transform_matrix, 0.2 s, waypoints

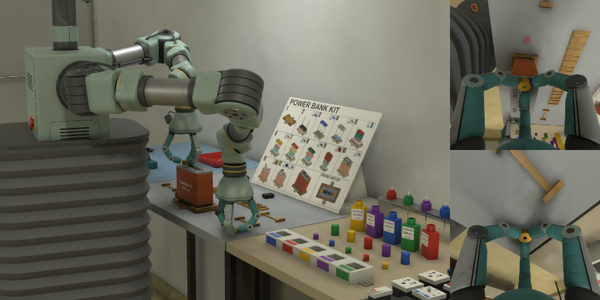R 391 -233 0, 0 0 -100, 39 -92 0, 14, tips 0 -15 131, 14 7 131, -13 7 131. L 360 87 115, 0 0 -100, 69 73 0, 26, tips 0 21 132, 19 -11 132, -18 -10 132. Base. Camera -219 -1910 577, 32 92 -20, 94 -33 -1
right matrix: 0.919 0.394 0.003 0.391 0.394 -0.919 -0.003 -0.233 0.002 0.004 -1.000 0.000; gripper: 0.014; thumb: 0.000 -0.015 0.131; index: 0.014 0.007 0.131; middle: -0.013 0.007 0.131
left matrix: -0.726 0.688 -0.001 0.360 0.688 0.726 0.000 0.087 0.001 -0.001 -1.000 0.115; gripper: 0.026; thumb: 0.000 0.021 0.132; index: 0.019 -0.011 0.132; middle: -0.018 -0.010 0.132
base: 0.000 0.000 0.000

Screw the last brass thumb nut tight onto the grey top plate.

right matrix: 0.919 0.394 0.003 0.391 0.394 -0.919 -0.004 -0.233 0.001 0.005 -1.000 0.001; gripper: 0.000; thumb: 0.000 -0.010 0.128; index: 0.004 0.001 0.125; middle: -0.004 0.002 0.125
left matrix: -0.992 0.129 -0.003 0.360 0.129 0.992 0.001 0.087 0.003 0.001 -1.000 0.115; gripper: 0.025; thumb: 0.000 0.019 0.132; index: 0.017 -0.009 0.132; middle: -0.017 -0.009 0.132
